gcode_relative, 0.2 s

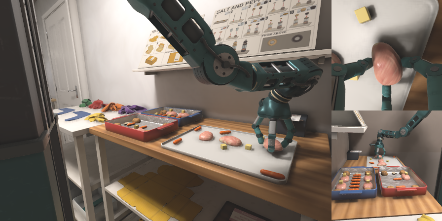R 546 -66 31, 0 0 -100, -1 -100 0, 57, tips 0 -35 152, 32 19 152, -32 19 152. Base. Camera -15 -389 270, 45 87 -19, 88 -46 -5

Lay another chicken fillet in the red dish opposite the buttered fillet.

G91 G1 X0.1 Y-0.1 Z13.0 A0.0 B0.0 C0.0 S42.2
